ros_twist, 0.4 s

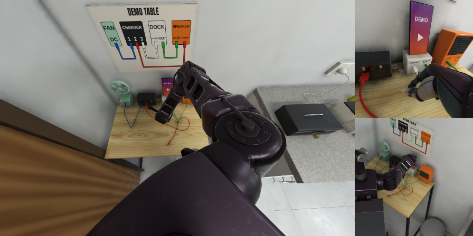R 499 -263 887, 51 15 -85, 20 -98 -5, 0, tips 10 33 105, 17 45 106, 5 38 53, -8 36 47, -18 35 43. Base. Head -42 60. Camera 100 -48 1560, 37 -33 -87, -67 -74 0

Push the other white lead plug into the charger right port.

twist: {linear: {x: 0.019, y: 0.026, z: 0.040}, angular: {x: 0.48, y: 0.03, z: -0.85}}
gripper: {position: 0.000}
thumb: {thumb_x: 0.001, thumb_y: -0.003, thumb_z: 0.001}
index: {index_x: 0.000, index_y: 0.006, index_z: 0.002}
middle: {middle_x: 0.000, middle_y: 0.000, middle_z: 0.000}
ring: {ring_x: 0.000, ring_y: 0.000, ring_z: 0.000}
little: {little_x: 0.000, little_y: 0.000, little_z: 0.000}
cmd_vel: {linear: {x: 0.000, y: 0.000}, angular: {z: 0.000}}
head: {pan: 0.00, tilt: 0.00}
